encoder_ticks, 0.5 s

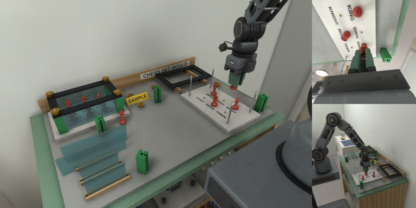R joints 25 25 121 0 34 -26, 411 -161 132, 1 -1 -100, 3 -100 1, 12. Torso joints 523. Base. Camera 11 418 495, 70 -41 -58, -52 -85 -1
2327,2328,3423,2046,2433,1749,12,523,0,0,2048

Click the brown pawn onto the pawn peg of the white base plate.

2253,2363,3532,2050,2293,1849,0,523,0,0,2048
